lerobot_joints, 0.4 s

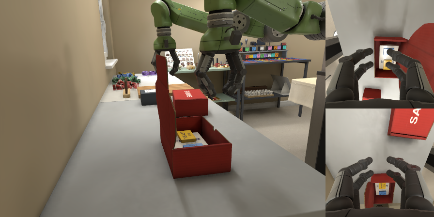R joints 2 15 75 19 125 141 -57, 587 -223 229, -2 1 -100, -100 0 2, 31, tips 18 -23 146, 18 24 147, -18 24 147, -18 -24 147. L joints 1 -8 87 35 66 -155 -114, 517 198 229, -1 1 -100, 100 0 -1, 31, tips 18 23 146, 18 -23 146, -18 -23 146, -18 24 146. Torso joints 761. Base. Camera 736 729 346, -13 -95 -28, -99 14 -4
{"right_j1.pos": 2.2, "right_j2.pos": 14.8, "right_j3.pos": 74.5, "right_j4.pos": 19.0, "right_j5.pos": 125.2, "right_j6.pos": 141.1, "right_j7.pos": -57.0, "right_grip.pos": 25, "right_thumb_x.pos": 18.4, "right_thumb_y.pos": -23.5, "right_thumb_z.pos": 146.4, "right_index_x.pos": 18.4, "right_index_y.pos": 24.0, "right_index_z.pos": 146.8, "right_middle_x.pos": -18.4, "right_middle_y.pos": 24.1, "right_middle_z.pos": 146.6, "right_ring_x.pos": -18.4, "right_ring_y.pos": -23.8, "right_ring_z.pos": 146.6, "left_j1.pos": 0.5, "left_j2.pos": -7.6, "left_j3.pos": 87.0, "left_j4.pos": 35.3, "left_j5.pos": 65.9, "left_j6.pos": -155.2, "left_j7.pos": -114.2, "left_grip.pos": 24, "left_thumb_x.pos": 18.3, "left_thumb_y.pos": 23.3, "left_thumb_z.pos": 146.3, "left_index_x.pos": 18.4, "left_index_y.pos": -23.4, "left_index_z.pos": 146.3, "left_middle_x.pos": -18.4, "left_middle_y.pos": -23.4, "left_middle_z.pos": 146.1, "left_ring_x.pos": -18.4, "left_ring_y.pos": 23.7, "left_ring_z.pos": 146.4, "t1.pos": 760.9, "forward.pos": 0.0, "left.pos": 0.0, "turn_left.pos": 0.0}

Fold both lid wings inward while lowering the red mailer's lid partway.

{"right_j1.pos": 2.9, "right_j2.pos": 13.5, "right_j3.pos": 76.8, "right_j4.pos": 17.6, "right_j5.pos": 126.4, "right_j6.pos": 139.8, "right_j7.pos": -56.7, "right_grip.pos": 25, "right_thumb_x.pos": 18.4, "right_thumb_y.pos": -23.7, "right_thumb_z.pos": 146.5, "right_index_x.pos": 18.4, "right_index_y.pos": 23.8, "right_index_z.pos": 147.2, "right_middle_x.pos": -18.4, "right_middle_y.pos": 24.1, "right_middle_z.pos": 147.1, "right_ring_x.pos": -18.4, "right_ring_y.pos": -24.6, "right_ring_z.pos": 146.2, "left_j1.pos": -0.2, "left_j2.pos": -8.8, "left_j3.pos": 87.4, "left_j4.pos": 36.6, "left_j5.pos": 66.6, "left_j6.pos": -156.2, "left_j7.pos": -112.7, "left_grip.pos": 25, "left_thumb_x.pos": 18.3, "left_thumb_y.pos": 23.2, "left_thumb_z.pos": 146.1, "left_index_x.pos": 18.4, "left_index_y.pos": -23.8, "left_index_z.pos": 146.4, "left_middle_x.pos": -18.4, "left_middle_y.pos": -23.7, "left_middle_z.pos": 146.2, "left_ring_x.pos": -18.4, "left_ring_y.pos": 24.0, "left_ring_z.pos": 146.5, "t1.pos": 762.8, "forward.pos": 49.4, "left.pos": 84.7, "turn_left.pos": 0.0}
